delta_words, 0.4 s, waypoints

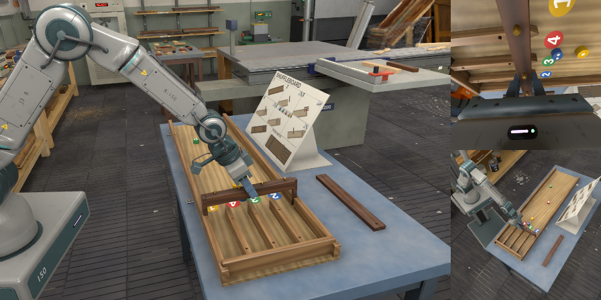R 53 480 773, 44 89 12, -26 0 97, 24. Base. Camera 1419, -1 42 91, 100 3 0

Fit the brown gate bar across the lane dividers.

R down 7 tipleft 1 close 23 B500500500
